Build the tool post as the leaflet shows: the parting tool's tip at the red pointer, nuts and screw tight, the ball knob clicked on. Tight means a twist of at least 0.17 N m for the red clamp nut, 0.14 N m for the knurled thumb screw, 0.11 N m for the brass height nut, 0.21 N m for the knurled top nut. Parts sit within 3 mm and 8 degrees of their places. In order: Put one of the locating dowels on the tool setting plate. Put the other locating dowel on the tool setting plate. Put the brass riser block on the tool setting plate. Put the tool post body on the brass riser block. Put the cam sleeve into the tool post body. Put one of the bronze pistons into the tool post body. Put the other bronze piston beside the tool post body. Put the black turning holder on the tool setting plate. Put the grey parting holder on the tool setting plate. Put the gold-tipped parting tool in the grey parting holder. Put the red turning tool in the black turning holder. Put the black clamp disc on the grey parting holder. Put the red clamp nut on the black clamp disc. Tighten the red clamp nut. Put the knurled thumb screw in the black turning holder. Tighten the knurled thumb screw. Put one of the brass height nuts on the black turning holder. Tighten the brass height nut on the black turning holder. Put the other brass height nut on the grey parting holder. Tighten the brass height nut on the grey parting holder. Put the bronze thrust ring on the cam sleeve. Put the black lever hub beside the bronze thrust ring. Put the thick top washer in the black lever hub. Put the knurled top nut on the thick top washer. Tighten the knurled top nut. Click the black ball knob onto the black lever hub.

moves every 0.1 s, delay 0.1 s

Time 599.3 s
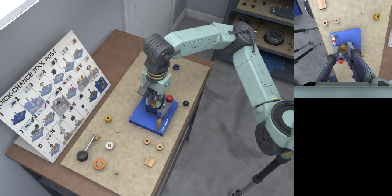C553 R509679392500600500413500549021e586646431

R509491544501468500500e525497505
R508497535501474500500e518503505
R506506525501481500500e514503504
R502517515500489500500e513501503
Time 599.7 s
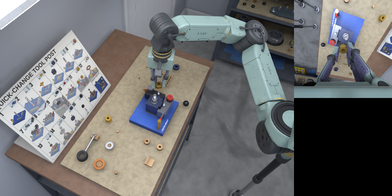C553 R513678407500600500401500515021e593647433

R501523506500496500500e509503503
R500521501e504506503
R500517500
R500510500500500500500
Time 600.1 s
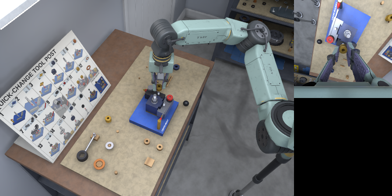C553 R513687410500600501400500508021e597648434

hold
R500500500
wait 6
R500500499
R500501499
R500502499
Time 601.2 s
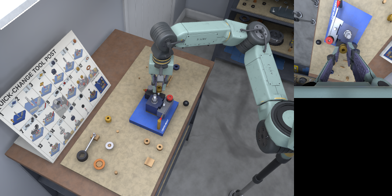C553 R513688409500600501400500508021e597649435

R500503499
R500504500
R501505500
R501505500
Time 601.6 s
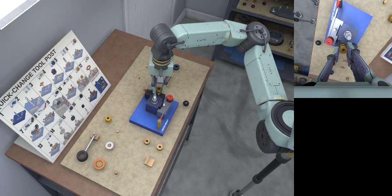C553 R513690409500600501400500508021e597650435

R500506500
R500505500
R500504500
hold
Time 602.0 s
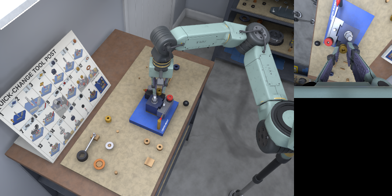C553 R514692409500600501400500508021e598651435

hold
R499501500500522500500
R499501500500544500500
R499501500500551500500
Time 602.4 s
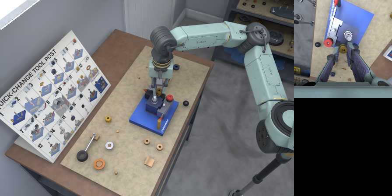C553 R514692409500600501402500521021e598650435

R500501500500552500500
R500501500500552500500
R500501500500553500500e501495498
R500501500500552500500e499501500
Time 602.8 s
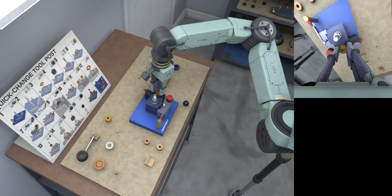C553 R513692409500600500455500589021e600643432

R500501500500552500500e499503501
R500501500500552500500e500501500
R500501500500553500500e499503501
R500501501500552500500
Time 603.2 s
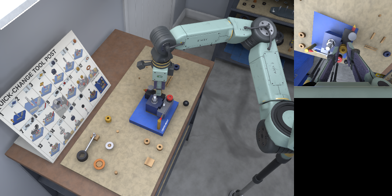C553 R513692409500600500522500598021e600643432

R500501501500552500500e499500500
R500501501500553500500e500502501
R500501500500552500500e499505502
R500501500500552500500e501500500
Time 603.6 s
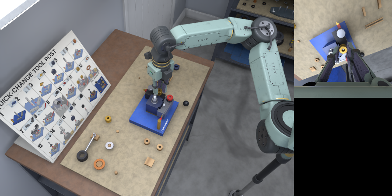C553 R513692409500600500585500553021e600643432

R500501500500553499500e500502501
R501501500500553500500e501499500
R501501500500549500500e502499500
R501501500500542500500e500503501
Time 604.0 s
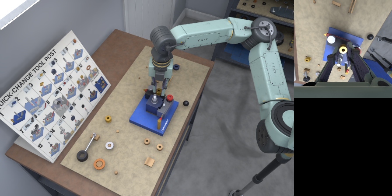C553 R513692409500600500597500477021e600643432

R500501500500529500510
R500501500500515500506
R500500500500505500500
hold
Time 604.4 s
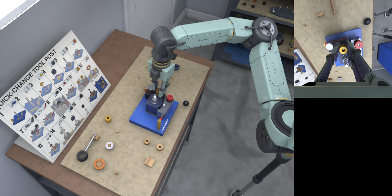C553 R513693410500600500576500435027e601643432

R500500500
hold
hold
R500500500500478500500
R500500500500456500500
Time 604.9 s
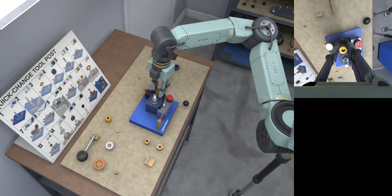C553 R514693410500600500578500438027e601643432

R500500500500448500500
R500500500500448500500e492520506
R500500500500448500500
R500500500500448499500e498503501
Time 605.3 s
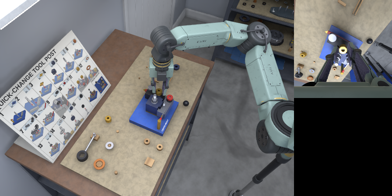C553 R514693409500600499599500511027e599650435

R500500499500447500500
R500500499500447500500e500500500
R500501500500447500500e500498499
R500499500500448500500e500500500
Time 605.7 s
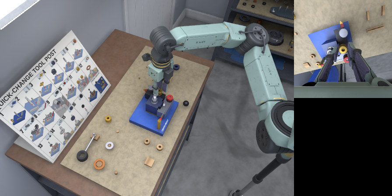C553 R514693409501600500562500579027e597652435

R500499500500447500500e501499500
R500500500500448500500
R500500500500449500500e502496499
R500500500500448500500
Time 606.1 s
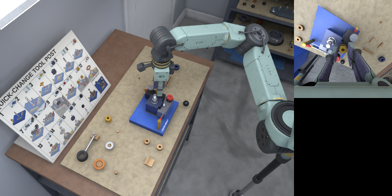C553 R513692409500600500487500599027e597652435

R501500500500448500500e502498500
R500501500500447500500e502498500
R500500500500447500500e501500500
R500499500500450500500e502497499
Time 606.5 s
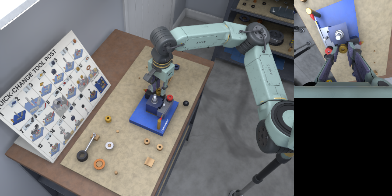C553 R514693409500600501420500560027e598651435

R500500500500458500500
R500500500500470500487
R500500500500484500500
hold
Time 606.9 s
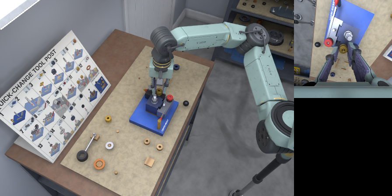C553 R514692409500600501400500509024e598652435

hold
hold
hold
R500500500500504500490
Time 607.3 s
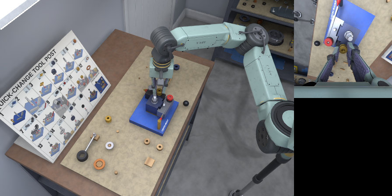C553 R514692409500600501400500508021e598653436

R500500500500522500500
R500500500500541500500
R500500500500550500500
R500500500500552500500
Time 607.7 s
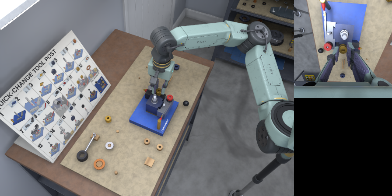C553 R514692409500600501418500557021e599648434

R500500500500552500500
R500500500500552500500e502492497
R500500500500553500500e501495498
R500500500500552500500e500502501
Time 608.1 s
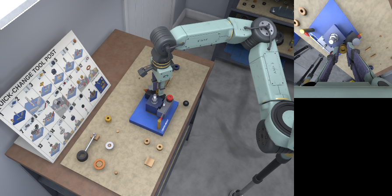C553 R514692409500600500473500596021e600643432

R500500500500552500500e500500500
R500500500500552500500e499503501
R500500500500552500500e501499500
R500500500500551500500e500499500
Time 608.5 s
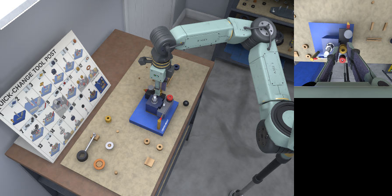C553 R514693409501600500549500587021e600644433

R500500500500553500500e500498499
R500500500500553500500e500501500
R500500500500553500500e500501500
R500500500500552500500e500502501
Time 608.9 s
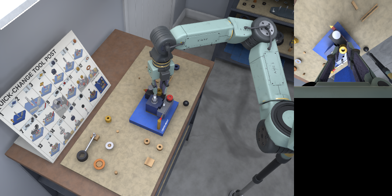C553 R514693409500600500597500525021e600643432

R500500500500552500500e500500500
R500500500500551500500
R500500500500541500500e502493497
R499500500500530500510e499505502
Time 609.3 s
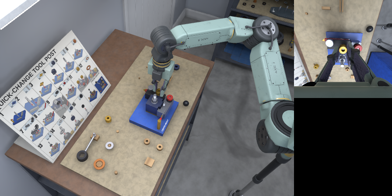C553 R514693409500600499588500452021e601642432

R499500500500516500506
hold
hold
hold
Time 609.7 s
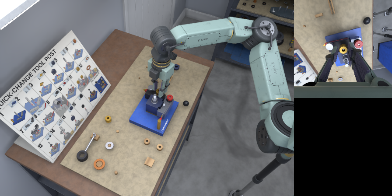C553 R513693409500600500576500435027e600643432

hold
R500500500500478500500e497512505
R500500500500456500500
R500500500500449500500
R500500500500448500500
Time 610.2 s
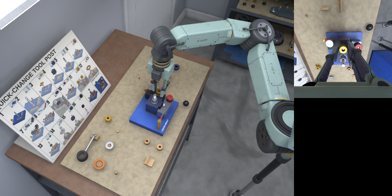C553 R513693409500600499593500463027e599647434

R500500500500448500500
R500500499500448500500e498504501
R500500499500448500500
R501500500500447500500e502496499
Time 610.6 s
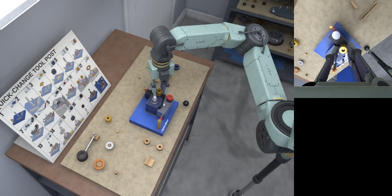C553 R513693409500600499592500540027e597652435

R500501500500447500500
R500500500500448500500e501497499
R500500500500449500500e501496499
R501500501500448500500e501499500
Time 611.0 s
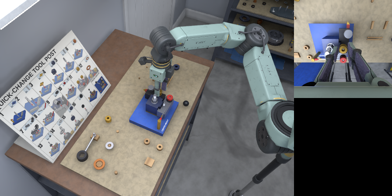C553 R513693409501600500535500594027e597652435

R500500500500448500500e501499500
R500500500500448500500
R500500500500448500500e502499500
R500500500500447500500e502498500
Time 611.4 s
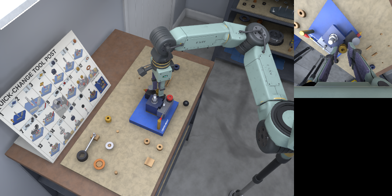C553 R514692409501600500459500591027e597652435

R500499500500447500500e500502501
R500500500500450500500e501500500
R500501500500459500500
R500500500500470500487
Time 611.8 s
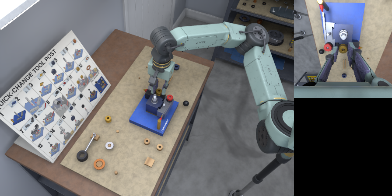C553 R514693409500600501406500535027e598652435

R500500500500484500500
R500500500500495500500
hold
hold
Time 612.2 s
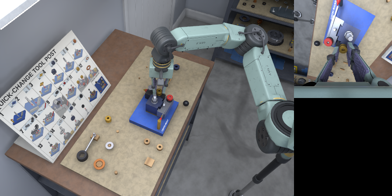C553 R514693409500600501400500507022e597654436

hold
hold
R500500500500500500490
R500500500500504500500
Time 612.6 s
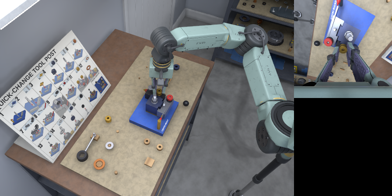C553 R514693409500600501400500507021e597654436

R500500500500522500500e503489497
R500500500500542500500
R500500500500550500500
R500500500500552500500
